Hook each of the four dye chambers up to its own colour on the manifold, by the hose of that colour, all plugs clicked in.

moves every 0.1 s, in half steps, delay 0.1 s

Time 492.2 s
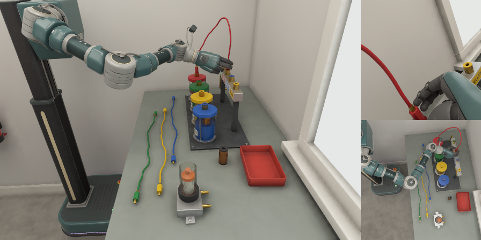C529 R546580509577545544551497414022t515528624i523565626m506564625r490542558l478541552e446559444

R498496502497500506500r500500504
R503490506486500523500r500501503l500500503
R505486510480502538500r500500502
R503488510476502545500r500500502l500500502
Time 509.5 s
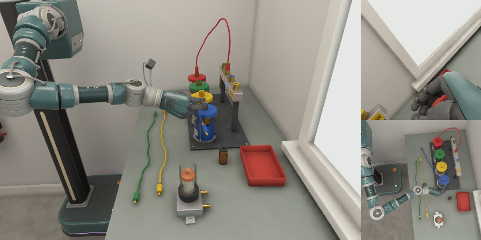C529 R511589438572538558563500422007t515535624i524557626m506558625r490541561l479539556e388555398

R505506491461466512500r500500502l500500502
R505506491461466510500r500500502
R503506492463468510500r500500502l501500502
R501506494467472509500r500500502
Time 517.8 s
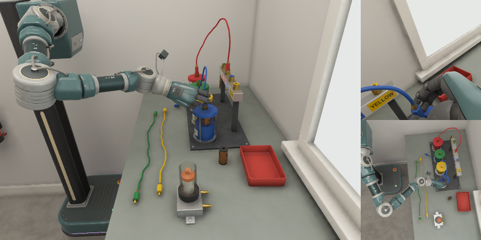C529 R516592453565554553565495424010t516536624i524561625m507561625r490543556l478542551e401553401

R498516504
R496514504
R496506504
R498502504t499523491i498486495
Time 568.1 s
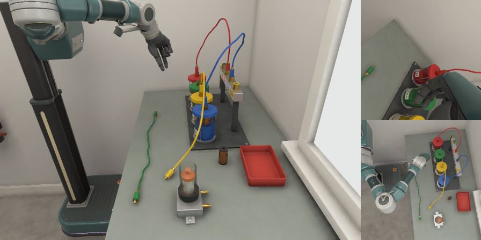C529 R479570482528595485507514599029t515524624i524569625m506569625r490541566l479539560e415505405

R496498500
hold
R498498502
hold
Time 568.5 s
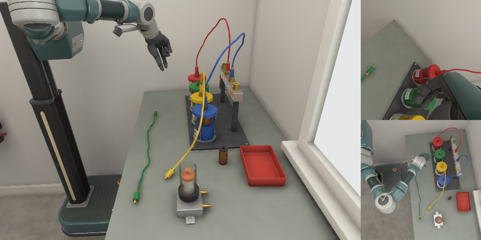C529 R479570482528595485507514599029t515524624i524569625m506569625r490541566l479539560e414505405

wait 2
R497498506502500500500
R495496515508498499500
R496492524516498498500
R497486534522498498500
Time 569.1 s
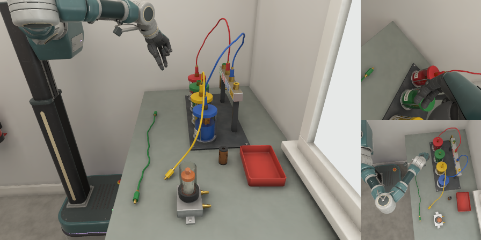C529 R478570483528595487507511599029t515524624i524569625m506569625r490541566l479539560e414505404

R498478542530500497500e495514494
R503470548538502496500e493516493
R507460550544504496500e493522493
R515450547548508495500e491528489
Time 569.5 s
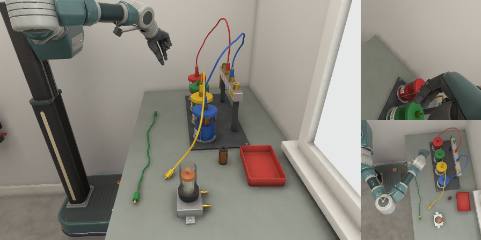C529 R479565493530595508507489599029t515524624i524569625m506569625r490541566l479539560e414508403

R524442540552514493500e489528489
R533434529553522491500e487534487
R545430512555530489500e483534486
R557430488553540491500e481534486
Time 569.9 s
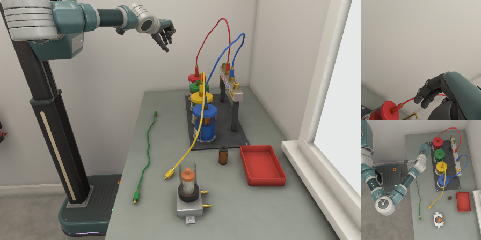C529 R485553502537584539516453587029t515524624i524569625m506569625r490541566l479539560e412513401

R570436459550552493500e477534486
R580448430544560498500e477534486
R583466400538570502500e475534486
R576488376531576509500e475530488
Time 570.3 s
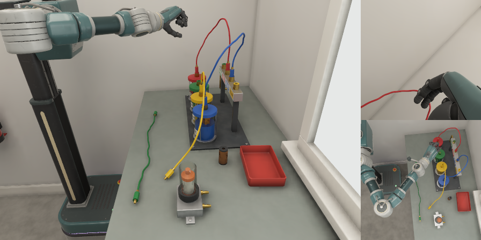C529 R501538494558565550539425553029t515524624i524569625m506569625r490541566l479539560e408519399

R564508357524578516500e475528488
R547528345518576522500e473520491
R525546341513576527500e473514489
R501556345507572531500e475512490
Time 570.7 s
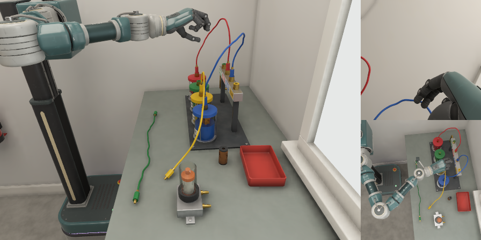C529 R517540463572566524566425508029t515524624i524569625m506569625r490541566l479539560e402525396

R480564355506568538500e477510492
R461568369504562540500
R445568385502556542500
R434564402502550544500
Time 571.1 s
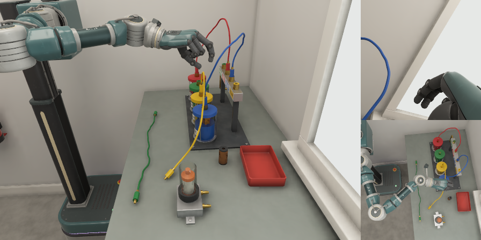C529 R513555429556583493577445468029t515524624i524569625m506569625r490541566l479539560e397527395

R428558419504542544500
R425550435504536540500
R429540451502530538500
R436532464501524534500
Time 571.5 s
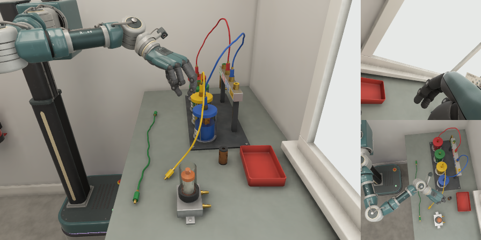C529 R497568410523596483576471441029t515524624i524569625m506569625r490541566l479539560e392527394

R445522475503518528500
R456516484502514522500
R469510489501510514500
R483504496501506508500
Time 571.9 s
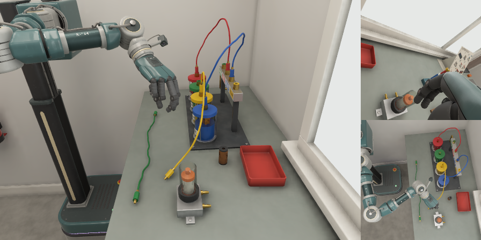C529 R484574403499598483571488430029t515524624i524569625m506569625r490541566l479539560e390527393

hold
hold
R498498502
hold
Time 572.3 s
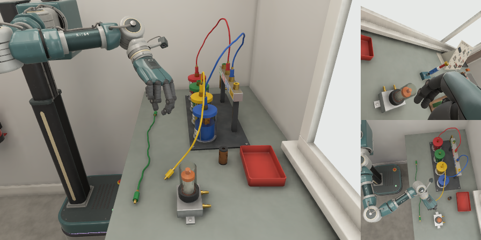C529 R482575402495598483569491428029t515524624i524569625m506569625r490541566l479539560e390527393

hold
hold
hold
R500500504
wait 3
R498546502
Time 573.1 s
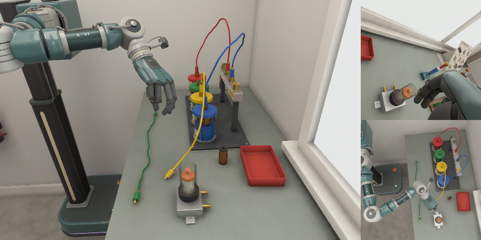C529 R482575402495598483569491428029t515524624i524569625m506569625r490541566l479539560e391527393

R498594502
R498614502
R500610502
R500610502
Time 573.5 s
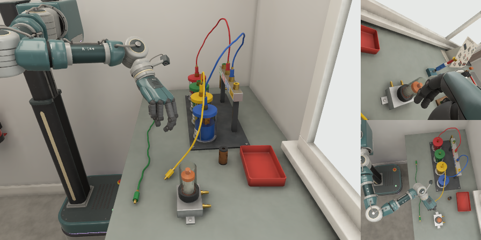C529 R482592402495598483569491428029t515524624i524569625m506569625r490541566l479539560e392529394

R498610502
R498612502e533526511
R500602502e535524513
R500562502
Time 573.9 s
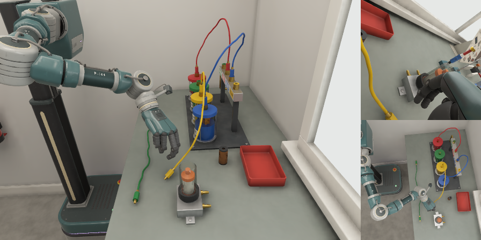C529 R482617402495598483569492428029t515524624i524569625m506569625r490541566l479539560e399535396

hold
R496498502
hold
hold
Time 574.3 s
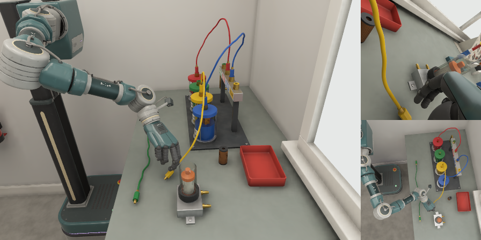C529 R482625402495598483569491428029t515524624i524569625m506569625r490541566l479539560e402537397

hold
R500498502
hold
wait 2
R500518502504502498500
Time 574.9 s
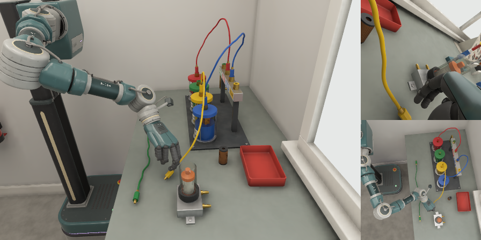C529 R482625402495598483569491428029t515524624i524569625m506569625r490541566l479539560e402537397

R502538504508504495500
R502542504
R500532502
R498516502
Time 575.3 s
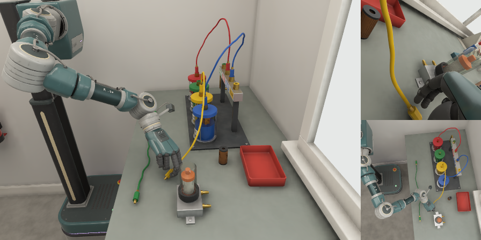C529 R483632403497599487568492427029t515524624i524569625m506569625r490541566l479539560e404539398

hold
hold
Rt500503500i500497500m500498500
Rt500505500i500495500m500495500
Ri500495500
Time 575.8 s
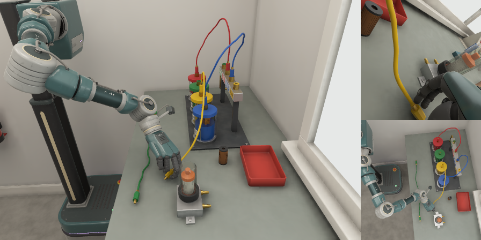C529 R483633403497599487568492427027t515526624i524567625m506568625r490541566l479539560e404540398

Rt500504500i500495500m500495500
Rt500504500i500495500m500495500
Ri500495500m500495500
Rt500504500i500495500m500495500
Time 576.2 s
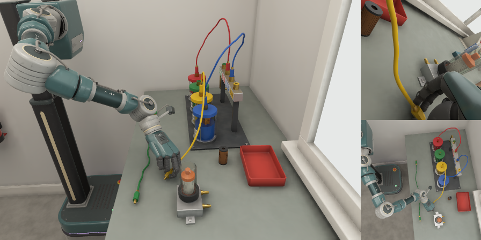C529 R483633403497599487568492427015t515531624i524561626m506562625r490541566l479539560e404540398

Rt500499500i500494500m500499500
Rt501506499i499497499m500498499
Rt502516495i498494497m500494497r500500497l500500498
Rt503526490i498491495m499490495l501500497
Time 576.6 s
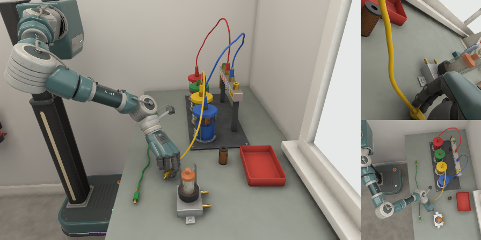C529 R483633403497599487568492427013t515531625i524558626m506560625r490541566l479539560e404540398

Rt503525490i498489495m499489495
Ri498487495m499488494r500500497l501501497
Rt502523491
Rr500500497l500500498
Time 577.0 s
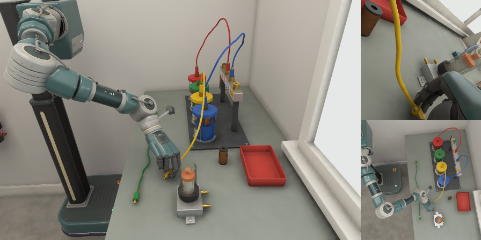C529 R483633403497599487568492427010t515534624i524559625m506559625r490541562l479540556e404540398

Rm499488495r500500497l500500498
hold
R498492502500502498500r500501497l500501498
R497452506503506490500
R495408513508510483500
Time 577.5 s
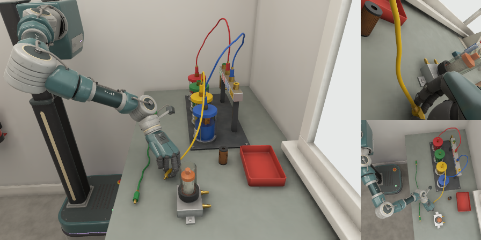C529 R483633403497599487567492426010t515534624i524558625m505559625r490541559l479540553e404540398

R492390523508510479500r499501498l500501498
R493392535508512479500
R493400547510512479500
R493404555510512479500
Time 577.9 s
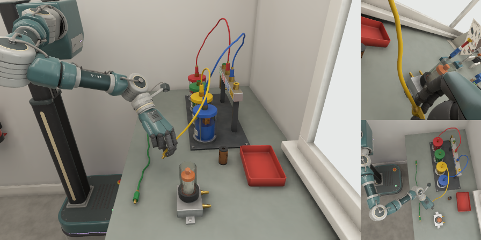C529 R483612407510599492560487421010t515534624i524558625m505559625r490542556l478541551e395534395

R490408561508512479500
R488410567508512479500
R489414569508510479500
R489414571510510479500e514490503
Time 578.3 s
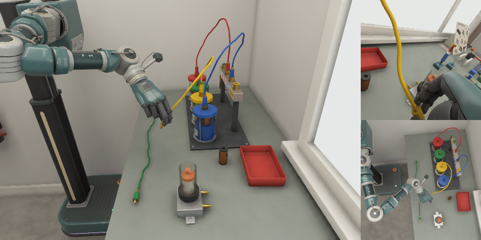C529 R482591420526597497550484415010t515534624i524558625m505559625r490542556l478542551e392531394

R489416571510512479500e527486505
R491414571508512479500
R497416573508512481500t501523491r500501500
R507420574508512481500
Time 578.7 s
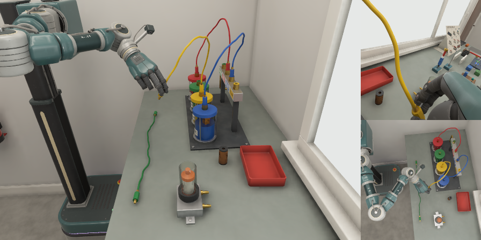C529 R480572435541591501539483410010t515534624i524558625m505559625r490542556l478542551e397529395

R535434567508510479500
R562450558510510479500
R585470544510512479500
R598486533508512479500e570506541
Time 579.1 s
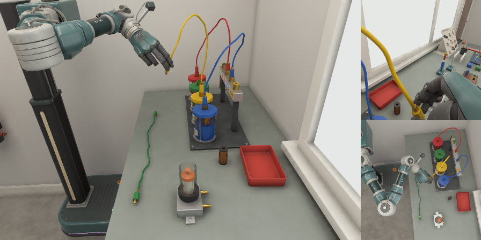C529 R488558449555584503529484406010t515534624i524558625m505559625r490543556l478542551e414528401

R603496526508512479500e562504540
R603500524508512477500
R603504522508512477500
R603512522510510479500
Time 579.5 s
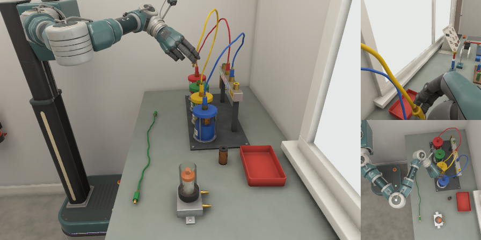C529 R511556456567574502517487402010t515534624i524558625m505559625r490543556l478542551e429529412

R598530519510510477500e547524550
R590550513508512477500e543532552
R573574509508512477500e535544549
R555586503508510479500t503524490e522562542
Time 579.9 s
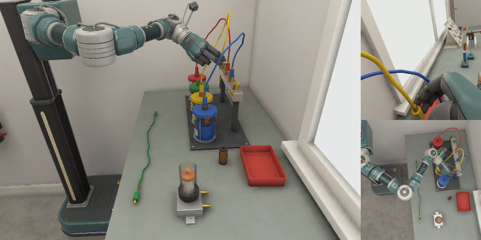C529 R534562460578562500507492401010t515534624i524558625m505559625r490543556l478542551e440535423

R528558499505506487500
R506520499
hold
R496500500
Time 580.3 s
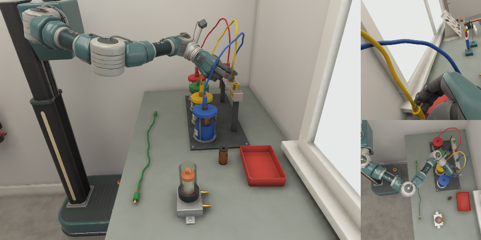C529 R542573460584555498501496400010t515534624i524558625m505559625r490543556l478542551e443543429

hold
hold
R498500502
R496500502
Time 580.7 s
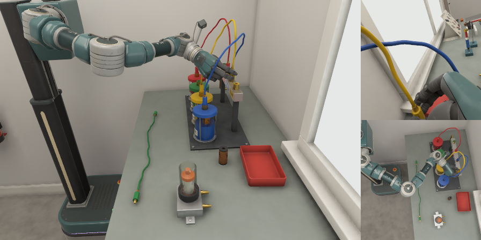C529 R542574460584555499501495400010t515534624i524558625m505559625r490543556l478542551e443543429

R496500502
hold
hold
hold
R512498519e512512521
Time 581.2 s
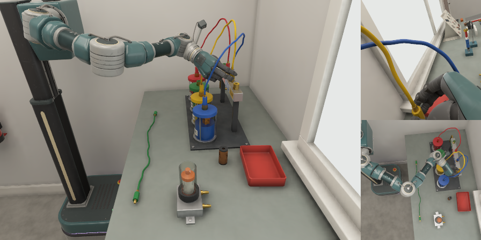C529 R542574460584555499501495400010t515534624i524558625m505559625r490543556l478542551e443543429

R523500534500500504500e522520540
R526508540501500506500e522516542
R521514530498500504500e517510534
R510514517
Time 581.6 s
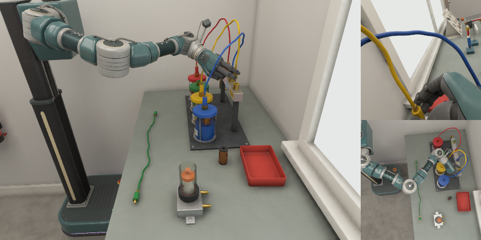C529 R546575465582557499501496400010t515534624i524558625m505559625r490543556l478542551e446546435

R501510506
R496508500500500500500
R498508500
R498506502
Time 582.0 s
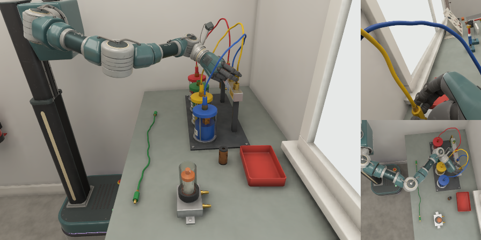C529 R547578467582558498502495400010t515534624i524558625m505559625r490543556l478542551e448547438

R496506504
R496510504
R498514504
R498514504
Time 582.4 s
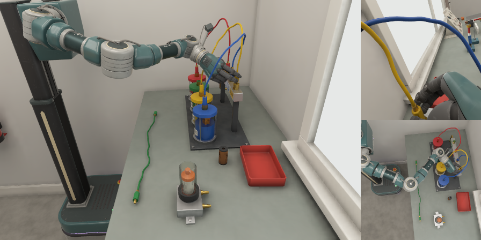C529 R547579467582557498501495400010t516534624i524559625m505559625r490543556l478542551e447548438

hold
R498506504
R498502502
R498500502
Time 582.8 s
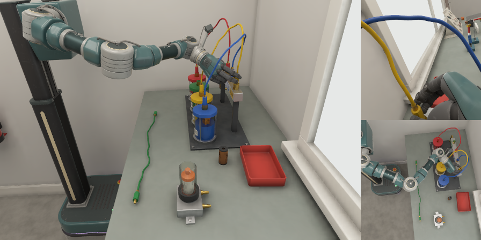C529 R547579467582557498501495400010t517534624i524559625m505559625r490543556l478542551e447548438

hold
Rt500523491i497486495
hold
R496498502
R493480495502500502500
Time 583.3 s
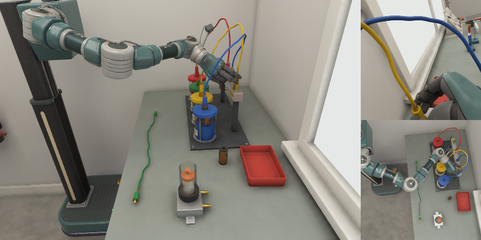C529 R547579467582558498501495400010t516534624i523559626m505559625r490543556l478542551e447548438

R487462485505500506500
R475460470504500504500
R466480461504500504500e476486456
R477496472
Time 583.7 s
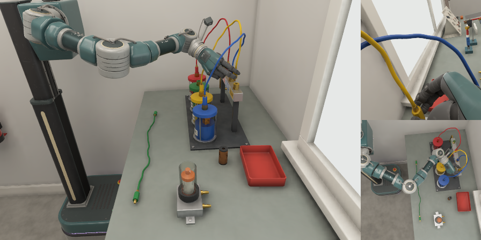C529 R544574462580560500502498400010t515534624i523559625m505559625r490543556l478542551e445546433

hold
R499500506t503525490m500488494
hold
hold
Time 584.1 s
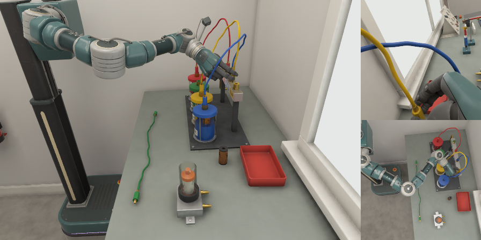C529 R542574460580561500501499400010t515534624i523559625m505559625r490543556l478542551e443545430

hold
R498498504
R510500519498500500500
R521504532496500498500
R524512536496500496500
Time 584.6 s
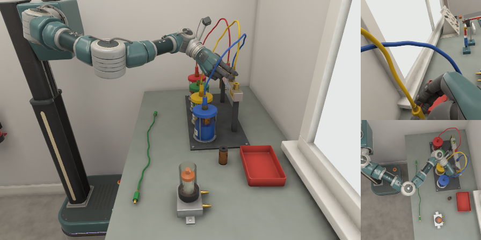C529 R543574461580561500501498400010t516534624i523559625m505559625r490543556l478542551e444545431

R517518529
R508516515
R501510506500500498500
R498508502
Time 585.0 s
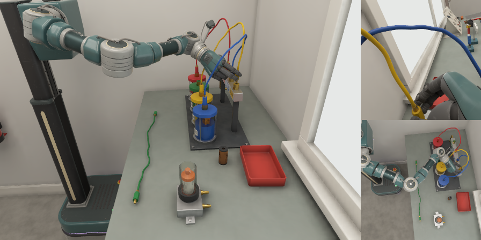C529 R548577467580559499501496400010t516534624i523559625m505559625r490543556l478542551e448547438

R498508500
R496508502
R496508502
R496512502
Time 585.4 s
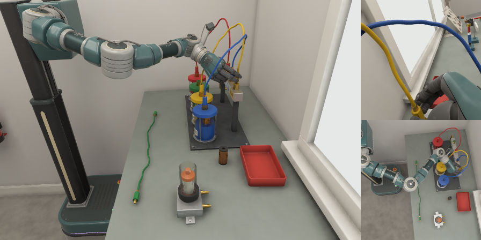C529 R547579467581559499501496400010t516534624i523559626m505558625r490543556l478542551e447548438

R498516504
R498516504
hold
R498508504t500524490m500489495
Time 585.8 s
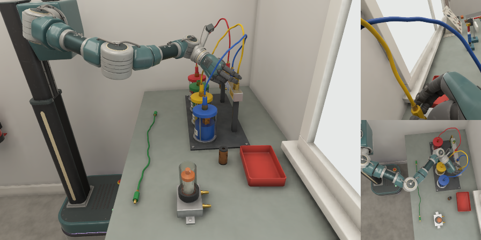C529 R547580467581558499501496400010t517534624i523559626m506558624r490543556l478542551e447549438

R498502502
Re502492498
R498502502
hold
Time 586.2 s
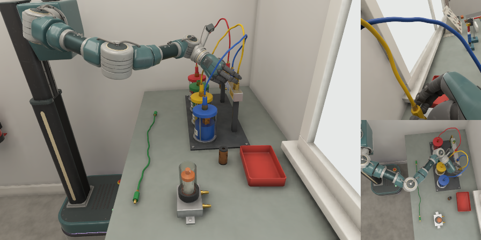C529 R547580467581559499501496400010t517534624i523559626m506558625r490543556l478542551e447548438

hold
R496490502t499524490
R496482502
R496482502
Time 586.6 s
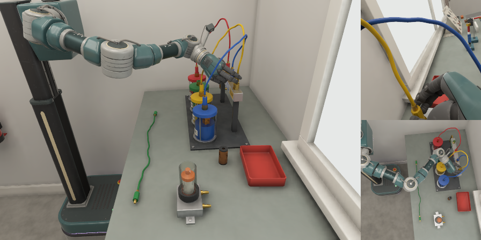C529 R547579467581559499501496400010t516534624i523559626m506558625r490543556l478542551e448547438

hold
R494498503
R496504502
R498508502
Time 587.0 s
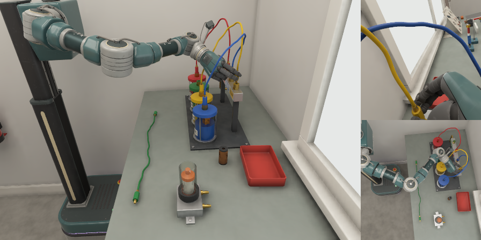C529 R547577467581559499501496400010t515534624i523558626m506559625r490543556l478542551e448547437

R500510502
R498508502
R494508503
R496512504
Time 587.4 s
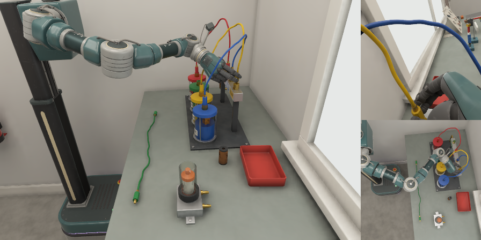C529 R547578467581559499501496400010t515534624i523559626m506559625r490543556l478542551e447547437

R498516504
R498516504
hold
R498508502
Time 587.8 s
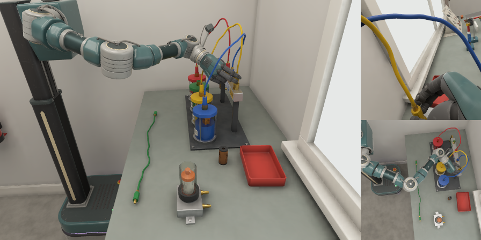C529 R547579467581558499501496400010t516534624i523559626m506559625r490543556l478542551e447548438

R498502502
hold
hold
hold
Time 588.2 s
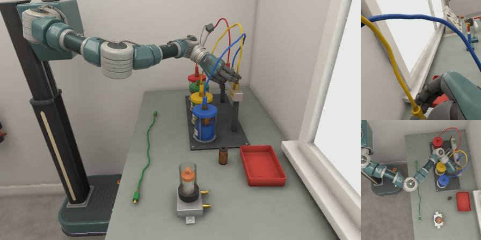C529 R547579467581559499501496400010t516534624i523559626m506559625r490543556l478542551e447548438

R490480497500500504500
R481460490503500508500
R468460479505500508500e485478465
R453482474503500508500e478486460
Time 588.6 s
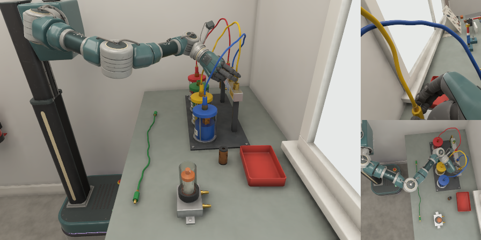C529 R546576466579561500501497400010t515534624i523559626m506559625r490543556l478542551e447546436

R468494481
R489498495500500502500
hold
hold
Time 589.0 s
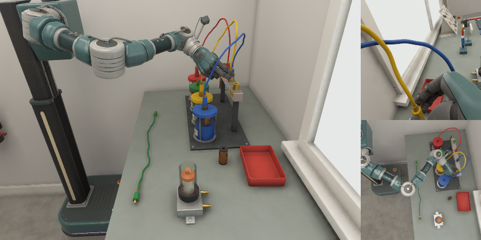C529 R540574461577564500501499400010t515534624i523559626m506559625r490543556l478542551e443544430

hold
hold
R496498500
R496496502t502524491
